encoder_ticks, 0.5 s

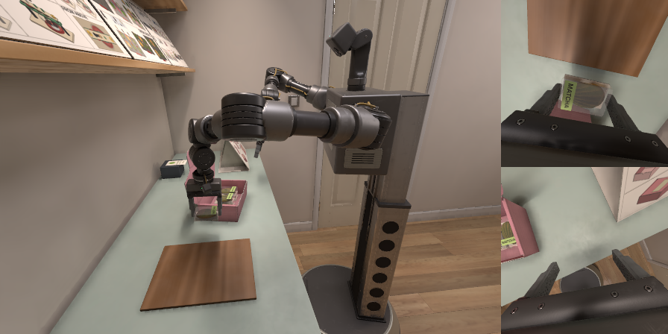R joints 114 29 -113 131 -70 -6 10, 462 -202 161, 26 0 -97, 0 -100 0, 99. L joints 105 35 -117 92 -71 9 70, 571 311 109, 4 1 -100, 97 24 4, 81. Torso joints 754. Base. Camera 277 968 552, 18 -91 -37, -98 -17 -5
3350,2379,757,3544,1246,1980,2159,99,3241,2451,721,3095,1240,2151,2841,81,754,0,0,2048

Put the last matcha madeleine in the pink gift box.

3350,2379,757,3544,1247,1980,2158,99,3229,2283,754,3076,1241,2190,2876,75,754,0,0,2048
